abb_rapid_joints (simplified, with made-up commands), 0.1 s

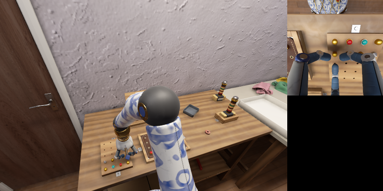R joints -3 25 12 120 -9 36 -38, 437 89 47, -1 -1 -100, 52 86 -1, 25, tips 0 -20 133, 18 10 133, -18 10 132. Torso joints 537. Base. Camera 24 123 729, 78 -26 -57, -32 -95 0
MoveAbsJ [-3.2,24.6,12.1,120.2,-8.9,36.5,-37.6], v10, fine, tool0;
g_MoveTo 24.7;
Set_thumb [0.0,-20.3,132.8];
Set_index [17.7,10.2,132.6];
Set_middle [-17.5,10.4,132.2];
Set_torso [537.3];
Set_base [0.0,0.0,0.0];

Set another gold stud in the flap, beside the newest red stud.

MoveAbsJ [-3.2,25.9,11.8,120.2,-9.2,35.1,-37.6], v60, fine, tool0;
g_MoveTo 24.4;
Set_thumb [0.0,-20.2,132.9];
Set_index [17.2,10.5,132.5];
Set_middle [-17.6,10.5,132.2];
Set_base [0.0,0.1,0.0];
